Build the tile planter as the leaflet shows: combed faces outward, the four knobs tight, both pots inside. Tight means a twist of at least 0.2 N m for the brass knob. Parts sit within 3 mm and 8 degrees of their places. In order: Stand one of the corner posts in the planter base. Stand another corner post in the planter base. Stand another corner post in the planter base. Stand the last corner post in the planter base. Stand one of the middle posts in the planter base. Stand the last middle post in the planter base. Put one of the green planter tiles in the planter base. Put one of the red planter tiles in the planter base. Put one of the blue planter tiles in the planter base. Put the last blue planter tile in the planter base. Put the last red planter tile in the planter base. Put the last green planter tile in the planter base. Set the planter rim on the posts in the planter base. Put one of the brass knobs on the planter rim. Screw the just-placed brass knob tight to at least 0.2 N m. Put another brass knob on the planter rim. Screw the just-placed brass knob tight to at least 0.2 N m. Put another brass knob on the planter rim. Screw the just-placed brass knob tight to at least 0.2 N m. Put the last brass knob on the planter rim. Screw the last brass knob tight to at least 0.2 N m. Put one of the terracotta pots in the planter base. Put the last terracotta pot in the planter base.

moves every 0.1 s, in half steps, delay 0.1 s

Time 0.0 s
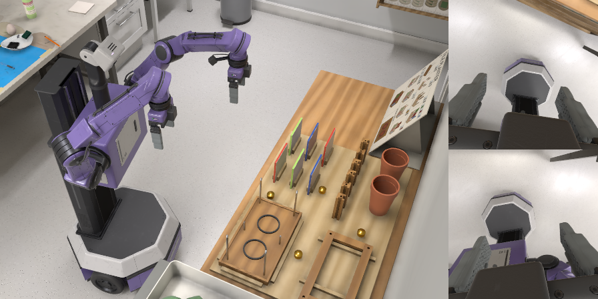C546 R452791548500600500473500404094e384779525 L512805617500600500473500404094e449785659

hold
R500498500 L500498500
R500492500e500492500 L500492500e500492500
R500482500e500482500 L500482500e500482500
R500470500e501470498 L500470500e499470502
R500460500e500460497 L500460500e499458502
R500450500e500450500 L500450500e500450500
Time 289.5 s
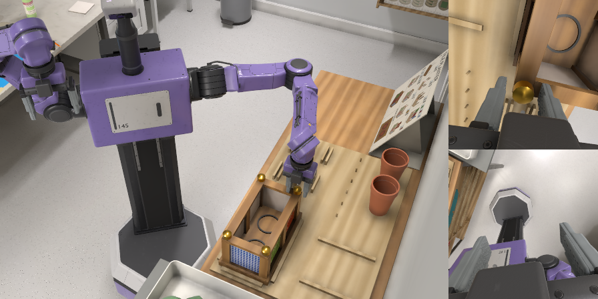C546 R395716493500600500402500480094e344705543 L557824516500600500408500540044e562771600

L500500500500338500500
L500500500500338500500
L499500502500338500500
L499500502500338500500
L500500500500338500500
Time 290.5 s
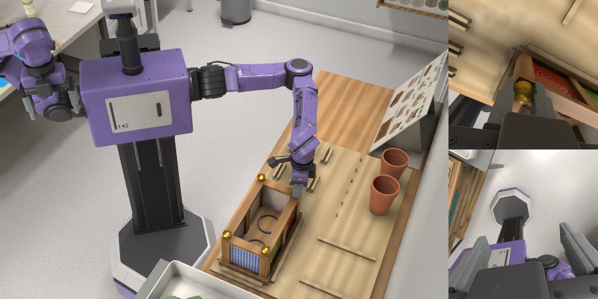C546 R395716493500600500402500480094e344705543 L557824516500600501475501403026e562771599

L500498500499656502490
L500498500500660500500
L500498500500662500500
L500500500500662500500
L500500500500662500500
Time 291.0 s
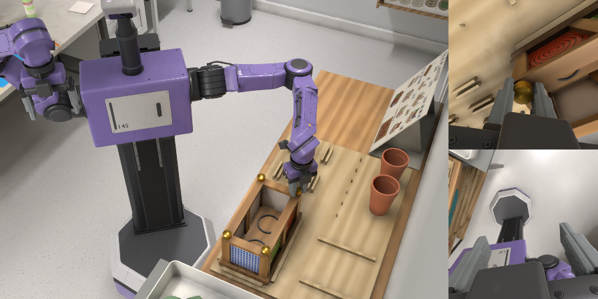C546 R395716493500600500402500480094e344705543 L557824516500600500403500475026e562771599

L500500500500662500500
L500500500500662500500
L500498500500662500500
L500498500500662500500
L502498501500662500500
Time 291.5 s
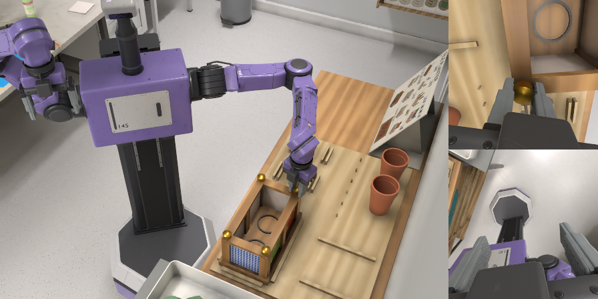C546 R395716493500600500402500480094e344705543 L557824516500600500435500576026e562771600

L502500501500662500500
L502500501500662500500
L503498500500662500500
L501498498500662500500
L501498498500662500500
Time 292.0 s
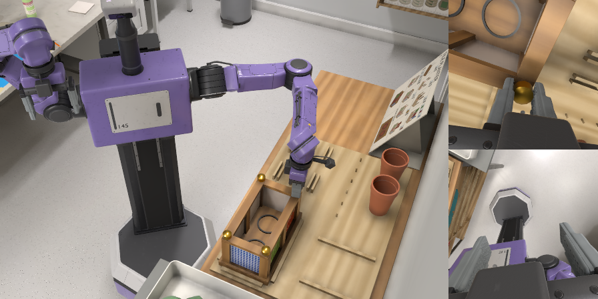C546 R395716493500600500402500480094e344705543 L557824516500600500539500592026e562772600

L501498498500662500500
L501500498500662500500
L501500498500662500500
L501498498500662500500
L501498498500654500500
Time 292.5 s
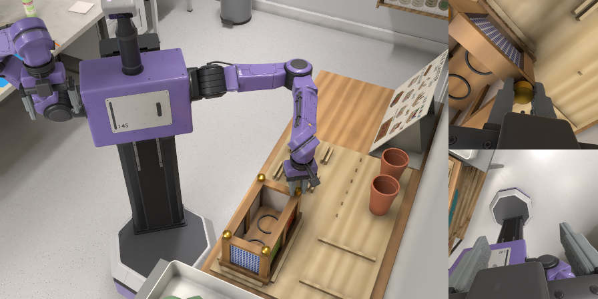C546 R395716494500600500402500480094e344705543 L557824516500600500600500505026e562772600

L501498498500612500500
L501498498500564500500
hold
hold
hold
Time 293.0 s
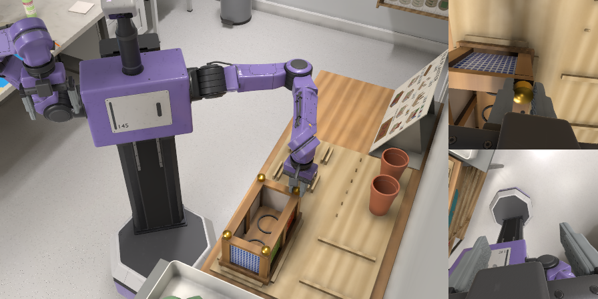C546 R395716494500600500402500480094e344705543 L557824516500600500586500448026e562772600

hold
L500498497500452500518
L500498497500404500500
L498500499500366500500
L499500502500350500500
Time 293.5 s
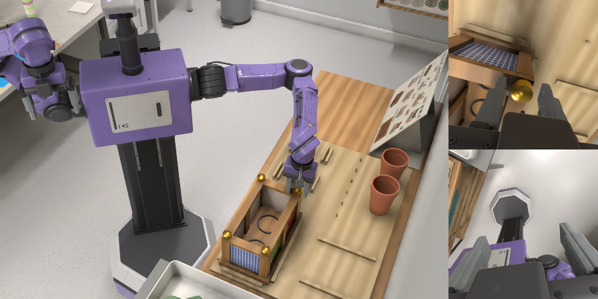C546 R395716493500600500402500480094e344705543 L557824516500600500596500474044e562772599

L499500502500346500500
L499500502500344500500
L500500500500344500500
L500500500501344498500
L500500500501344498500
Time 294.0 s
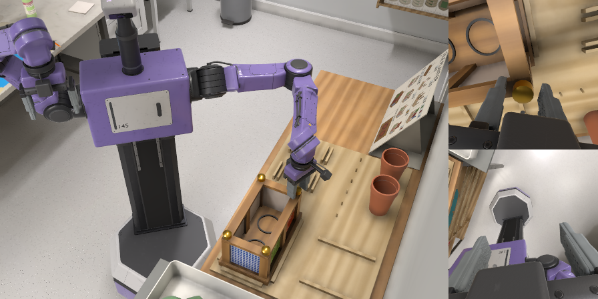C546 R395716493500600500402500480094e344705543 L557824516500600500570500571044e562772600

L500500500500344500500
L500500500500344500500
L500500500500344500500
L500500500500344500500
L500500500500344500500
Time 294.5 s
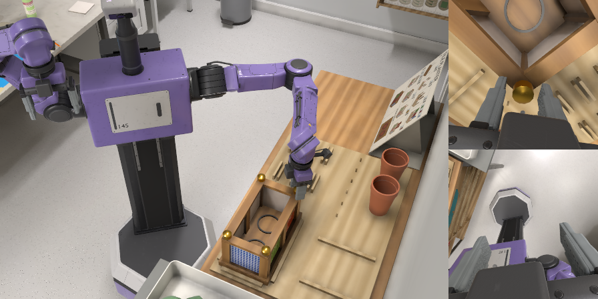C546 R395716493500600500402500480094e344705543 L557824516500600500471500596044e562772600

L500498500500344500500
L500498500500344500500
L500500500500344500500
L499500502500344500500
L500500500500344500500
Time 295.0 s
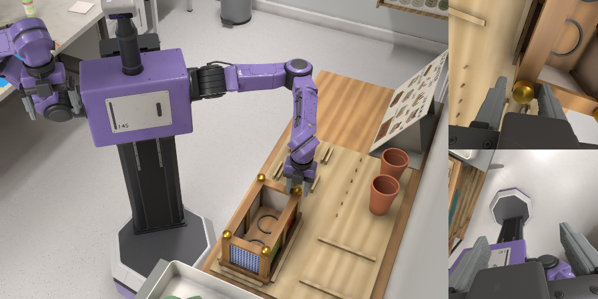C546 R395716493500600500402500480094e344705543 L557824516500600500402500520044e562772600

L500500500500344500500
L500500500500344500500
L500500500500344500500
L500500500499344502500
L500500500499344502500
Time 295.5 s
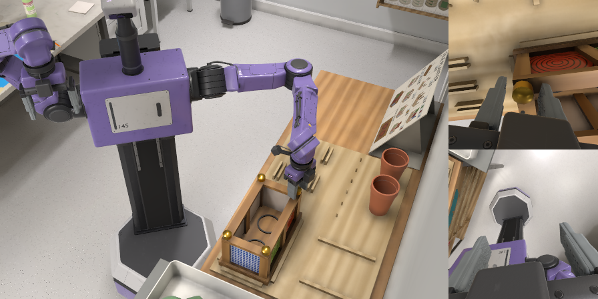C546 R395716493500600500402500480094e344705543 L557824516500600500428501431044e562771599

L499500502500344500500
L499498502500360500460
L498498499500440500460
L498500499500530500466
L498500499500604500500
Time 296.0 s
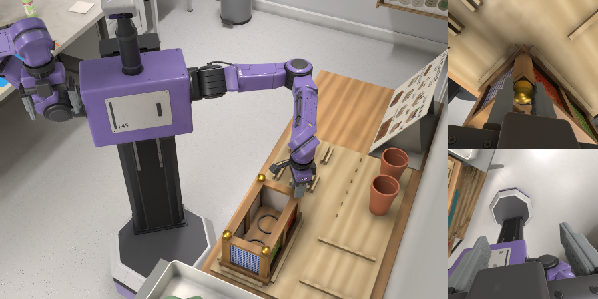C546 R395716493500600500402500480094e344705543 L557824516500600500513500401026e562771600

L500500500500638500500
L500500500500650500500
L500500500500654500500
L500500500500656500500
L500500500500656500500
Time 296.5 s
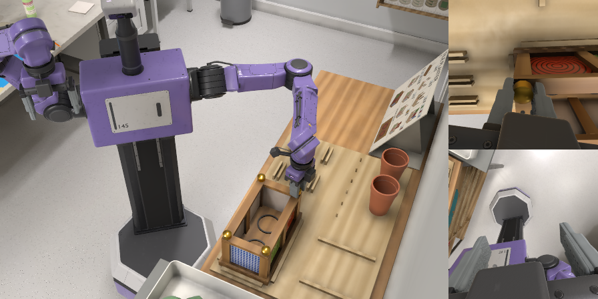C546 R395716493500600500402500480094e344705543 L557824516500600500428500431026e562772600

L500500500500656500500
L500500500500656500500
L500500500500656500500
L500500500500656500500
L500500500500656500500
